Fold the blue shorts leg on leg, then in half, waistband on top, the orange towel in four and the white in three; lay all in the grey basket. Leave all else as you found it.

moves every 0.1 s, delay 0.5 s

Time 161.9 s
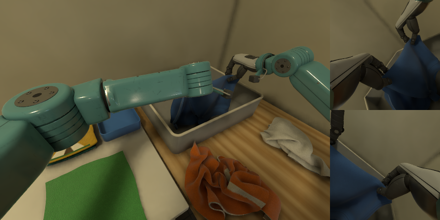C541 R565575386485590541469456584001t520535624i521553626m505550625e609564283 L524574365505590543489543411003t515464624i523446625m502447626e450545295 E494541

hold
hold
hold
Li498520491
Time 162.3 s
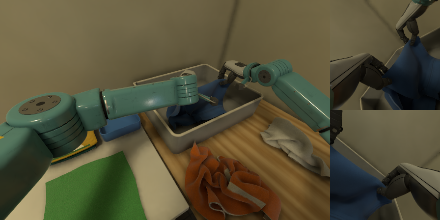C541 R561582392485588545472452583001t520535624i521553626m505550625e603569286 L521582371507589546487546412003t515464624i523446626m502447626e448549295 E494541

hold
R499500501 L499501501
R496507508502501500500 L495507507501501500500
R492516515503502501500 L491515515502502499500
R488523521504502501500 L487522522502502499500
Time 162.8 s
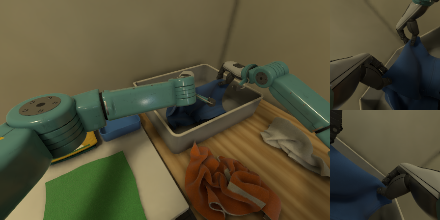C541 R561583393485588546473452583001t520535624i521553626m505550625e603569286 L520583372507588547487547413003t515464624i522445626m502447626e448549295 E494541

R487525525504502501500 L485524526502502499500t503472488
R487524524504503501500 L485524524503503500500
R488522521504503501500 L487522522503503500500
R491519517504503501500 L489519518
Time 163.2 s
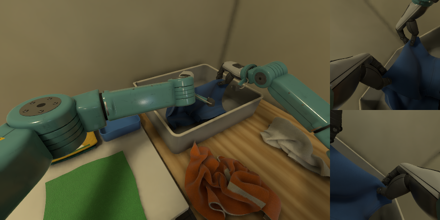C541 R560584395485587547473451583001t520535624i521553626m505550625e601570287 L520584373507588547486548413003t515464624i519445626m502447626e447550295 E494541

R493516515 L491516515501501499500
R493514513502502500500 L492514513
R493513512502502500500 L492514512501501500500m503512495
R494513512502502501500 L493514512502501500500
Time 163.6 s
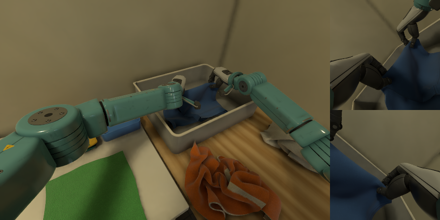C541 R555594404485584552477446581001t520535624i521553626m505550625e591574292 L514593383510586549483550415003t515464624i519445626m502447626e448555294 E494541

R495512511502502501500 L494513512m502512494
R496510509502502500500 L494512510501501500500i501521491
R497508508502503500500 L495509507501501500500
R497506506502503500500 L496506504502501500500t503471488
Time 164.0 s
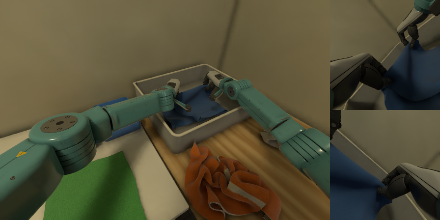C541 R551601411486582555479443579001t520535624i521553626m505550626e582574296 L511600390511586551482552416003t515463624i519444626m502447626e452559293 E494541

R498504504502502500500 L496504502
Lt503471487m502512494
L498501501i500522490
hold
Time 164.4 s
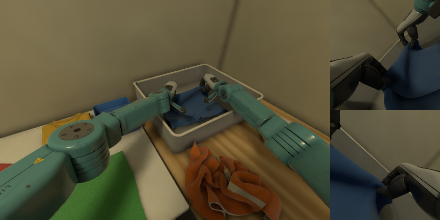C541 R549606415487580558482440578001t520535624i521553626m505550626e574572299 L508606395512585552481553418003t516464624i519445626m504447626e460562290 E494541

hold
L499500500m499513493
hold
hold
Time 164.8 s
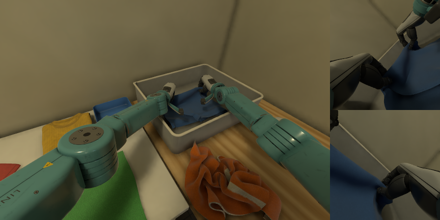C541 R548608417488579560484439577001t520535624i521553626m505550626e570572300 L507608396513584553480555419003t516463624i519444626m504447626e463563289 E494541

hold
Li495521490
hold
hold
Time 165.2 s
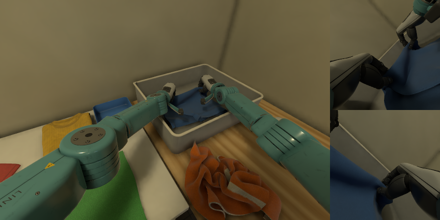C541 R548608417488579560484439577001t520535624i521553626m505550626e569572300 L507608396513584553480555419003t518464624i524445626m506447627e464563288 E494541

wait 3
Rt499527489i499481492m499492495 Lt500473488i496519491m499511494
Rt497512495i500495497m499504498 L500499501501500499500t499489495i497505496m499499497
R501499501501500501500t496490500i501516500m499521501 Lt498511499i499487499m499482500
R501498501t496479500i502523500m500525501 L500498501t498522501i499481500m501479500
R500498501501500500500t497476500i500521499m500520499 L500498502501500500500t498525501i499480500m501481500
R499498501i500516499m500514499 L500497501i499484500m500487499
R499498501t500494500i500507499m500506499 L501498500t500506499i500493499m500493499
R499497501i500503500 L499497501501500500500
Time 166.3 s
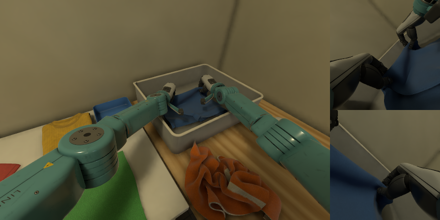C541 R548608417488579560484439577002t519535624i519553626m504551625e569572300 L507608396513583554480555419003t517463624i522444626m503446626e464563288 E494541

R499498501501500500500t500502500 Lt500499500
R499498501 L500498500
R499498501t500501500 L500498500501500500500
R499497501
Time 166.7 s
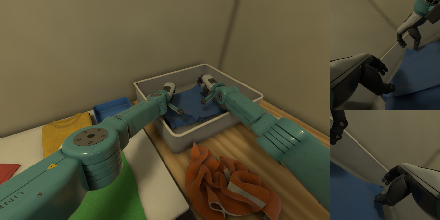C541 R548607418488578561484437576047t515514624i521576625m504576625e569571301 L507607396513583554480556420047t515485625i521423626m504424626e465562288 E494541

R500498500501500500500 L500499500501500499500
R500499500 L500498500
R500499501
L500499500501500500500
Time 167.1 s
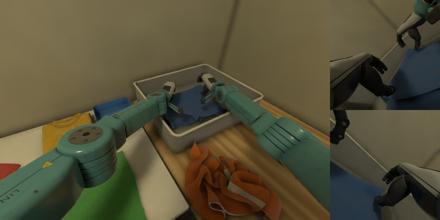C541 R547606418488577562484437576050t515514624i521579625m504579625e569570301 L507606397513582555480557420051t515486624i521420625m504420625e462562289 E494541

hold
L500500500
hold
hold
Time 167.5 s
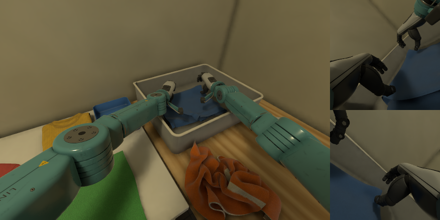C541 R547605418488577563484436575050t515514624i521579625m504579625e569571301 L507605397514581556481558421051t515486624i521420625m504420625e460563290 E494541

R499490497498499500500 L500489498499500500500
R500478494497499500500 L500477495498500500500e470484512
R504468489496499499500e519512491 L497470490497500501500e463479512
R505466485495499499500 L496469485496500501500e464482509
R504468481495498499500 L495469483496501501500e466485506
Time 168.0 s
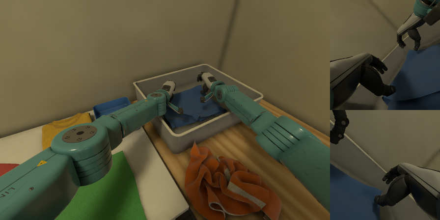C541 R547605419488577563485436575050t515514624i521579625m504579625e569570301 L507605397514581557481559421051t515486624i521420625m504420625e460563290 E494541

R504474478495498499500 L494472481496501501500e470485504
R505479474495494498500 L491478477495501501500e469485502
R505483469494490498500 L488483472494501501500e467485500
R505487462493488497500 L482487466493501502500e462486497
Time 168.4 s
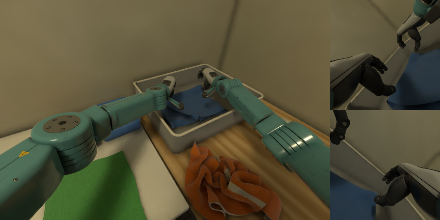C541 R547597416487579560483439578050t515514624i521579625m504579625e574573299 L507597394513582555481557420051t515486624i521420625m504420625e450558293 E494541

R506489455493488497500 L477489461493501502500e458486494
R507491450493487498500 L473490457493501502500e455487491
R508492448493487498500 L471492455492501502500e456487488
R508494449493487497500 L470494456492501501500e459488486
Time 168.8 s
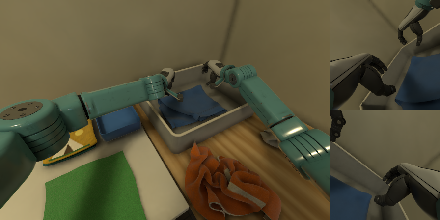C541 R550586407487584553479445581050t515514624i521579625m504579625e584575295 L504586386512586550479552417051t515486624i521420625m504420625e436551295 E494541

R507495451493488497500 L470496458492502501500
R506498453494488498500 L470498461493501502500
R506500454495488498500 L470500462494501502500
R507501453495488497500 L469501462494501502500
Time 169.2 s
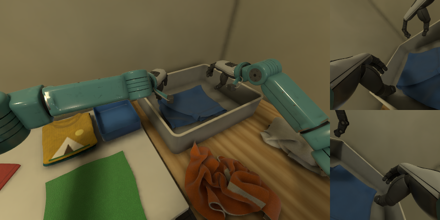C541 R552581388482589543463454581050t515514624i521579625m504579625e599574287 L494581370511590542477543413051t515486624i521420625m504420625e419546293 E494541

R507501452496489497500 L467501461494500501500e467493475
R506501453496489497500 L467501462493500501500
R506501455496489497500 L468502463493500502500
R505501459496488497500 L470502467494500502500
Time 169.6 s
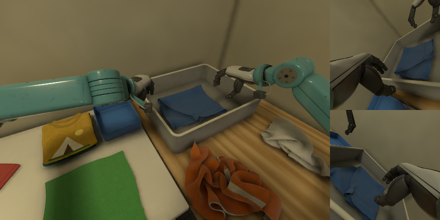C541 R555579367480593531447463577050t515514624i521579625m504579625e612570277 L481579351509594532474534409051t515486624i521420625m504420625e402542286 E494541

R505502464496488498500 L473502471494501501500
R504501471496489498500 L478502478494501501500
R503501479496490497500 L484501484494500502500
R502501489497493498500 L491501491
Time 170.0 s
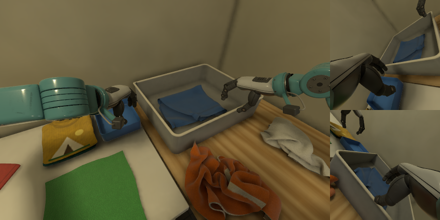C541 R558579344481596522432471568050t515514624i521579625m504579625e625563261 L466579333507597524473525407051t515486624i521420625m504420625e384539273 E494541

R501501496
hold
hold
B499500499
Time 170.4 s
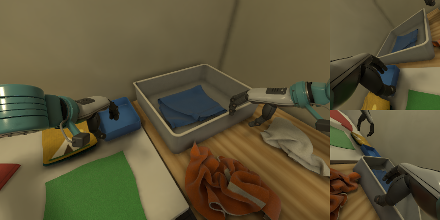C541 R560580330482597515422476558050t515514624i521579625m504579625e629557255 L456580322505598517471518406051t515486624i521420625m504420625e377539265 E494541

B493500491
B483501477
B471502460
B462502447
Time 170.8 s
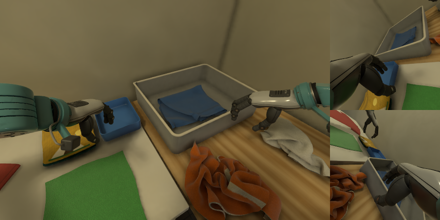C541 R560580327483598512418479554050t515514624i521579625m504579625e630556254 L454580319504599514472514405051t515486624i521420625m504420625e376538262 E494541

B455503438
B451504434
B451504433
B455504438
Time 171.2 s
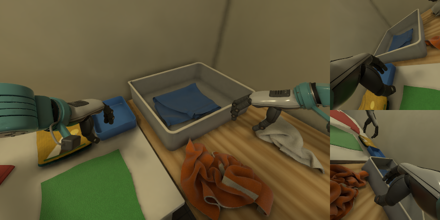C541 R560580327483598511418479554050t515514624i521579625m504579625e629556257 L454581319504599513472514405051t515486624i521420625m504420625e375538262 E494541

B462503447
B471502459
B482501474
hold
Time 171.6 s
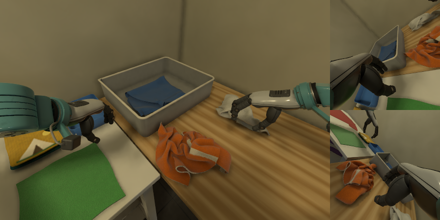C541 R560580327483598512419479554050t515514624i521579625m504579625e628556260 L454580319504599513472514405051t515486624i521420625m504420625e374538262 E494541

L499501502
hold
hold
hold
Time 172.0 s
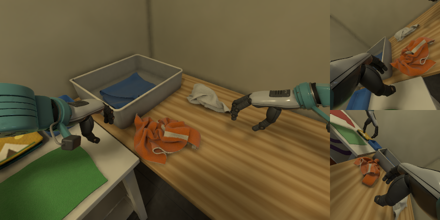C541 R560580327482598512419479554050t515514624i521579625m504579625e629556257 L454580320504599514472514405051t515486624i521420625m504420625e375538263 E494541

hold
hold
R500496500 L500496500e500505500
R500489499e498497500 L500488499e502511499
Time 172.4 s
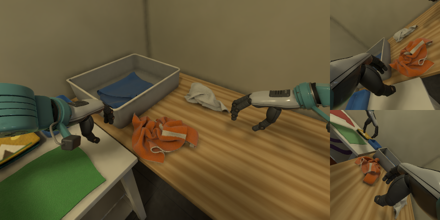C541 R560580327483598512418479554050t515514624i521579625m504579625e630556254 L454580319504599513472514405051t515486624i521420625m504420625e376538262 E494541

R500480499501500500500e496494500 L500481499501500500500e504511498
R500475499e495492501 L500475499e506508498
R500476499e494491502 L500476499e507504498
R500478501e494490502 L500479500e508502498
R500482501e494490502 L500483501e509503497
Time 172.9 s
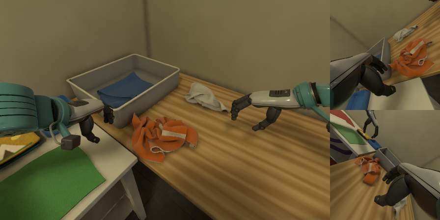C541 R560580327483598512418479554050t515514624i521579625m504579625e629556254 L454580320504599514472514405051t515486624i521420625m504420625e376539263 E494541

R500490501499500500500e494491500 L500490501499500500500e509507497
Re496497500 Le507510498
hold
hold
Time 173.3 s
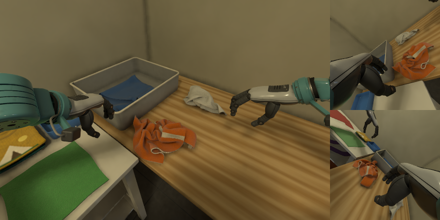C541 R560578330483598513418479554050t515514624i521579625m504579625e627560258 L453578323504599514472515405051t515486624i521420625m504420625e378550265 E494541

hold
hold
L500500500 E503506
E511525
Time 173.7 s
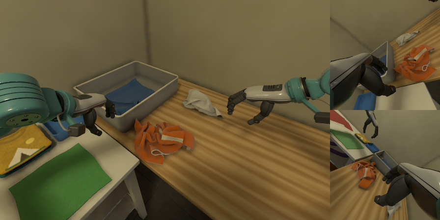C541 R560581334482598512418479554050t515514624i521579625m504579625e625565262 L453581326504599513472514405051t515486624i521420625m504420625e381561267 E494541

E520546
E523554
E518541
hold
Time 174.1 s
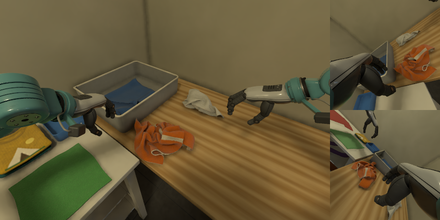C541 R560581334483598512418479554050t515514624i521579625m504579625e625565261 L453581326504599514472514405051t515486624i521420625m504420625e381561267 E494541

hold
hold
hold
hold
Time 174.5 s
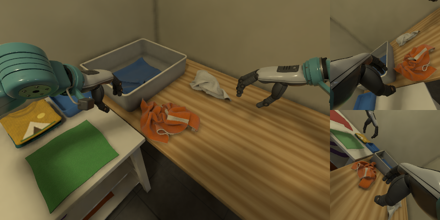C550 R566578331483598513422479559050t515514624i521579625m504579625e627562255 L459578331505599513466514407051t515486624i521420625m504420625e384558276 E498550

hold
R489505499t500502500i500498500m500498500 L504503507500500502500
R478510498499501499500t500505500i500495500m500495500 L508506514500500504500
R469515498 L510510520500501506500
R464517497499501498500t500504500i500496500m500496500 L511511524500501506500
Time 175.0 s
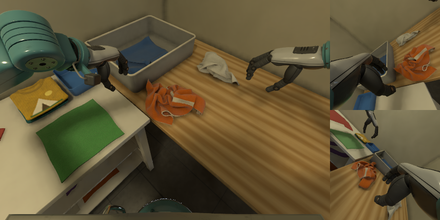C554 R570576330484598513424479562050t515514624i521579625m504579625e627560251 L463576333505599513462514408051t515486624i521420625m504420625e386556281 E500554

R460519496499501499500t500506500i500496500 L512512526500500505500
R458521497499501499500t500501500i500499500 L513514528501500505500
R457523497499501499500t500505500i500496500m500498500 L514516528501501505500
R456522497499501499500t500499500i500501500m500500501 L514516528500501505500
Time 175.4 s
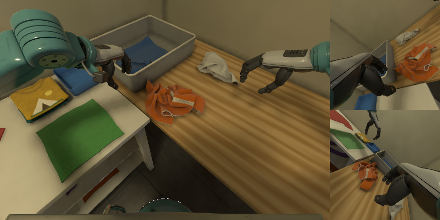C554 R564579329485598513425480563044t515517624i521576625m504576625e626562253 L465578337502599513462513408051t515486624i521420625m504420625e388557284 E500554

R458522497499501499500 L513516526500500505500
R461522498499501499500m500501500 L512516525501500505500
R466522499499501499500 L511516522501501505500
R470520499499501499500 L509515519501501505500
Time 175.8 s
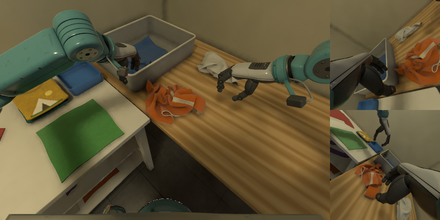C554 R547587328487599511425483564037t515521624i521573625m504574625e620570260 L470584348494599513460509409051t515486624i521420625m504420625e397558290 E500554

R474519500499503499500 L508515515501503504500
R476518500500505499500 L506516513501505503500
R478519501500505500500 L506517512501506503500
R479519501500506500500 L506517512501507503500
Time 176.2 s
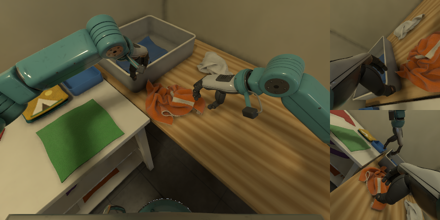C554 R530597327489599510426485565038t515521624i521573625m504574626e609579267 L475590359486598513459506409051t515486624i521420625m504420625e408559296 E500554

R480519501499506500500 L506518511501507503500
R481519501499506499500 L505519510501507503500
R482518501500506499500 L505518510501507503500
R484517501500506500500 L504517509501506503500e508500502
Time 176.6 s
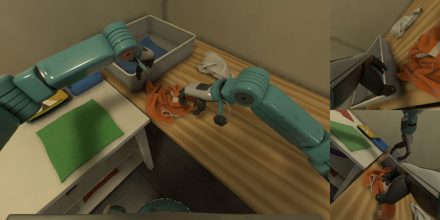C554 R519605327491599509429487569038t515521624i521573625m504574625e600586271 L478597366481597514454504411051t515486624i521420625m504420625e414561298 E500554

R486515501500506500500 L504515507501506503500
R489513502500506499500 L503512506501507503500
R491511501499506499500 L503511504501507503500
R494508501499505500500 L502509503501506503500
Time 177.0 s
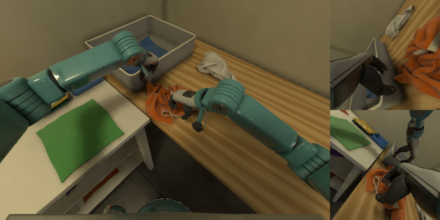C554 R510614328493599509436488576038t515521624i521573625m504574625e589593271 L481606371478596518444503417051t515486624i521420625m504420625e419563299 E500554

R497504500500503500500 L501505501501504502500
hold
hold
R500503500500499500500 L499504501
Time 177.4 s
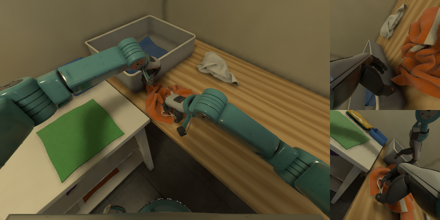C554 R505620328494599509442489581038t515521624i521573625m504574625e584596271 L482611374476595521437501422051t515486624i521420625m504420625e421563299 E500554

R499507500500498500500 L498508502
R499511500500497500500 L497512503
R499512499500497500500 L496513504
R500513499500497500500 L496515504
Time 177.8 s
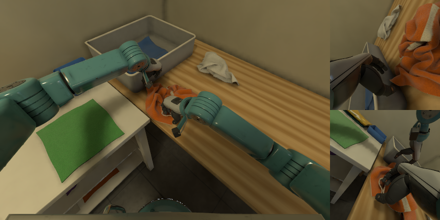C554 R504621328495599509445490583038t515521624i521573625m504574625e581597270 L482613374474594523433500425051t515486624i521420625m504420625e422564299 E500554

R500514499500497500500 L495516504
R499514499500497500500 L495516504
R499513499500497500500 L496514504
R499510499500497500500 L497511504
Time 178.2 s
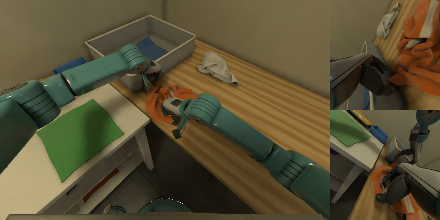C554 R504624328494599509443490581038t515521624i521573625m504574625e581597270 L481617375474594523433500425051t515486624i521420625m504420625e423565299 E500554

R500508499500498500500 L498508502
L499505501
R500501500500499500500
hold
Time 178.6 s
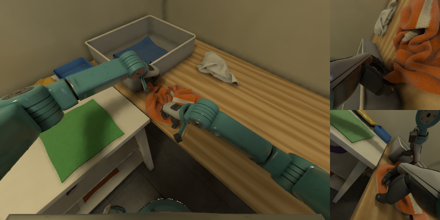C554 R503630328494599508439490579038t515521624i521573625m504574625e582598268 L479623377474594523433500425051t515486624i521420625m504420625e424567298 E500554

hold
R499502501500500501500t500502500i500498500m500497500 Lt500497500i500502500m500502500
R498502502501500501500t500505500i500496500m500495500 Lt500495500i500505500m500505500
R498502502501500501500t500505500i500496500 Lt500495500
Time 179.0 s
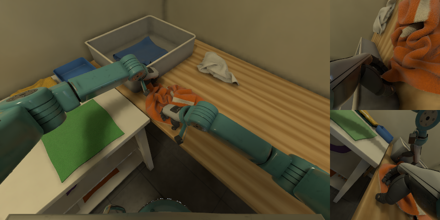C554 R503633328494599508437490577038t515521624i521573625m504574625e583599267 L479626378474594523433500425051t515486624i521420625m504420625e425569298 E500554

R498502502501500501500i500496500m500495500 Lt500496500i500505500m500505500
R498502503502500501500t500504500i500496500m500495500 Lt500496500i500504500m500505500
R498502503502500501500t500504500i500496500m500495500 Lt500496500i500504500m500505500
R498503503501500501500t500504500i500496500m500495500 Lt500496500i500504500m500505500
R498503503501500501500t500505500i500496500m500495500 Lt500496500i500504500m500505500
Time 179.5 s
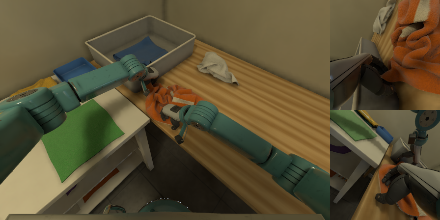C554 R503632328493599508437489577036t515521624i521572625m504571625e583598268 L478626378474594523433500425047t515484624i521422625m504422625e425569298 E500554

R498503503502501501500i500495500m500495500 Lt500496500i500504500m500505500
R498503503502501502500t500505500i500495500m500495500 Lt500496500i500504500m500505500
R498503502t500505500i500495500m500495500 Lt500496500i500504500m500505500
R499503502501500501500t500505500i500495500m500495500 Lt500496500i500504500m500505500
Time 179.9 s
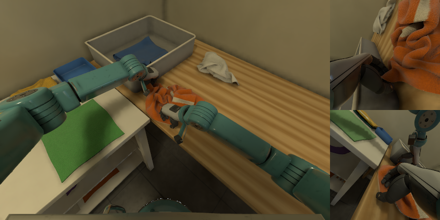C554 R502632329492599510437487576026t515524624i521567625m504565625e582599267 L478626378474594523433500425036t515479624i521428625m504429625e425569298 E500554

R499503502t500505500i500495500m500495500 Lt500495500i500504500m500505500
Rt500505500i500495500m500495500 Lt500495500i500504500m500505500
Rt500506500i500495500m500495500 Lt500495500i500504500m500505500
R500503500t500506500i500494500m500495500 Lt500495500i500504500m500505500
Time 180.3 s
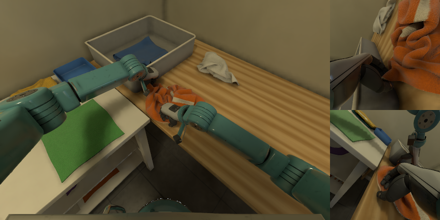C554 R501632330490599512438484577017t515528624i521561625m504559625e582599267 L478626378474594523433500425026t515475624i521432625m504435625e425569298 E500554

Rt500506500i500494500m500494500 Lt499495500i500504500m500505500
Rt500507499i500493498 Lt499495500i500504500m500505500
Rt500508499 Lt500495500i500504500m500505500
Rt500509497m500497498 Lt500495500i500505500m500505500
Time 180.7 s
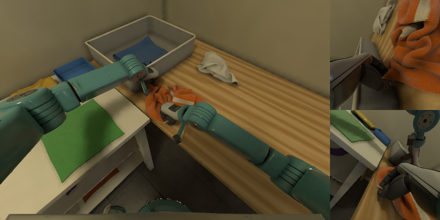C554 R501632331489599513438483576007t515533625i521556626m504554625e582599267 L478626378474594523433500425016t516470624i521437625m504441625e425569298 E500554

Rt502519493i499488495m501494496 Lt500494500i500505500m500506500
Rt503529487i498481491m501491494 Lt500492499i500505500
Rt504530486i497480490m501490495 Lt500495499i500506499
Rm501492496 Li500507499m500504498
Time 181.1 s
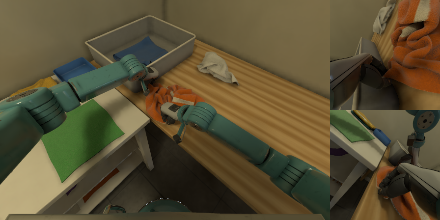C554 R501632331489599513438483576000t515536625i521552626m504548626e582599267 L478626378474594523433500425005t515464625i521442625m504446625e425569298 E500554

Lt501495498i500507498
Lt502482495i499509497m501508496
Ri497481491m499492495 Lt503471489i498514493m501511494
Lt504464484i497519490m501513492
